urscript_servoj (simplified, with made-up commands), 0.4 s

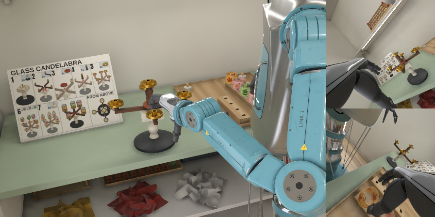R joints -45 1 61 124 78 -89 -80, 80 -411 115, 0 0 -100, 82 58 0, 70, tips 15 4 125, 24 89 126, 7 89 125. L joints 4 46 -24 134 45 -35 -2, 389 107 254, 38 -42 -83, -55 61 -56, 96, tips 15 12 123, 21 -106 124, 4 -106 125. Torso joints 419. Base. Camera 195 1049 763, 18 -88 -44, -98 -17 -8
right: servoj([-0.7871, 0.0139, 1.0714, 2.1691, 1.3595, -1.5543, -1.3953])
right: rq_move(69)
right: set_thumb([0.015, 0.004, 0.125])
right: set_index([0.024, 0.089, 0.126])
right: set_middle([0.007, 0.089, 0.125])
left: servoj([0.0629, 0.8003, -0.4221, 2.3335, 0.7827, -0.6040, -0.0290])
left: rq_move(0)
left: set_thumb([0.015, 0.012, 0.123])
left: set_index([0.021, -0.106, 0.124])
left: set_middle([0.004, -0.106, 0.125])
set_torso([0.419])
set_base([0.000, 0.000, 0.0000])

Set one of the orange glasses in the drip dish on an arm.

right: servoj([-0.7546, -0.0084, 1.0187, 2.0615, 1.3063, -1.4982, -1.5011])
right: rq_move(68)
right: set_thumb([0.015, 0.005, 0.124])
right: set_index([0.024, 0.090, 0.126])
left: servoj([0.0635, 0.8000, -0.4218, 2.3342, 0.7824, -0.6051, -0.0284])
set_base([0.000, 0.000, -0.0002])
